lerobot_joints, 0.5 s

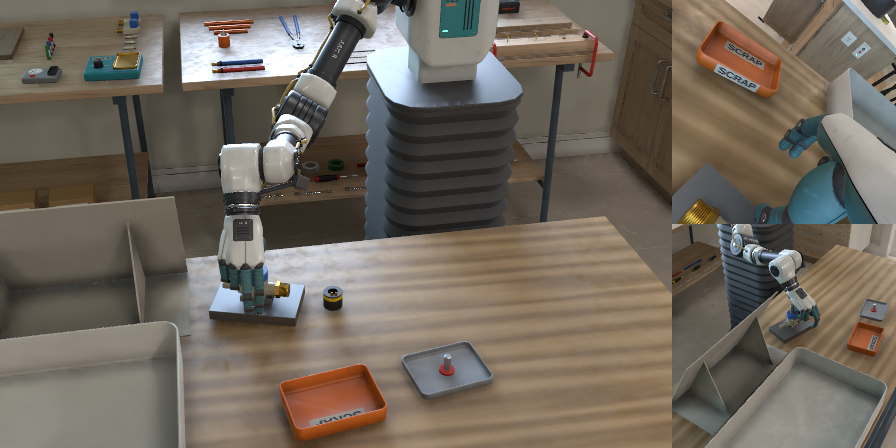R joints 35 34 70 33 -69 -6, 576 -506 85, 0 0 -100, 99 -11 1, 62, tips 19 13 125, 23 90 125, 6 90 125, -10 40 66, -21 39 60. Torso joints 386. Base. Camera 1707 -555 945, -83 14 -54, 17 99 0
{"j1.pos": 34.6, "j2.pos": 34.4, "j3.pos": 69.6, "j4.pos": 32.6, "j5.pos": -68.9, "j6.pos": -6.0, "grip.pos": 64, "thumb_x.pos": 19.5, "thumb_y.pos": 13.4, "thumb_z.pos": 124.7, "index_x.pos": 23.3, "index_y.pos": 90.1, "index_z.pos": 125.1, "middle_x.pos": 6.4, "middle_y.pos": 89.7, "middle_z.pos": 125.5, "ring_x.pos": -9.7, "ring_y.pos": 39.8, "ring_z.pos": 66.3, "little_x.pos": -20.9, "little_y.pos": 38.8, "little_z.pos": 59.6, "t1.pos": 385.9, "forward.pos": 0.0, "left.pos": 0.0, "turn_left.pos": 0.0}

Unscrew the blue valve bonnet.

{"j1.pos": 29.3, "j2.pos": 34.5, "j3.pos": 77.7, "j4.pos": 31.8, "j5.pos": -70.7, "j6.pos": -0.9, "grip.pos": 79, "thumb_x.pos": 18.2, "thumb_y.pos": -1.0, "thumb_z.pos": 124.0, "index_x.pos": 23.7, "index_y.pos": 90.3, "index_z.pos": 125.4, "middle_x.pos": 6.4, "middle_y.pos": 89.9, "middle_z.pos": 125.5, "ring_x.pos": -9.8, "ring_y.pos": 39.7, "ring_z.pos": 66.3, "little_x.pos": -20.7, "little_y.pos": 38.8, "little_z.pos": 59.5, "t1.pos": 385.9, "forward.pos": 0.0, "left.pos": -0.1, "turn_left.pos": 0.0}
